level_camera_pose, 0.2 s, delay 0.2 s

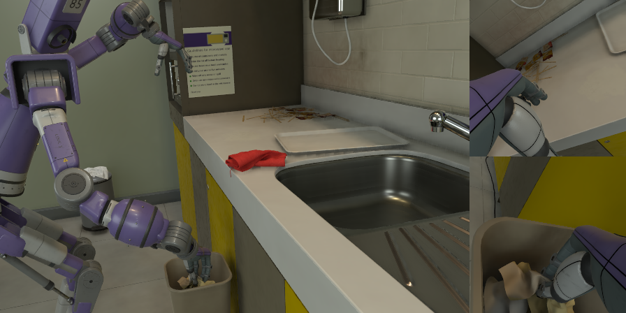R -153 677 1072, 0 100 1, 40 -1 92, 0, tips 15 38 126, 22 50 125, 2 47 126, -12 47 122. L -216 80 1422, 0 100 0, -89 0 -45, 96, tips 15 12 123, 21 -106 124, 4 -106 125, -13 -107 122. Camera 1192, -2 27 96, 100 6 0
R462669518500600501540499592000t500500500i500500500m500500500r500500500 L446520605500600500411500455096t500500500i500500500m500500500r500500500

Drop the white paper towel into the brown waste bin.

R462670518501600500540499592001t503536483i496480491m503490494
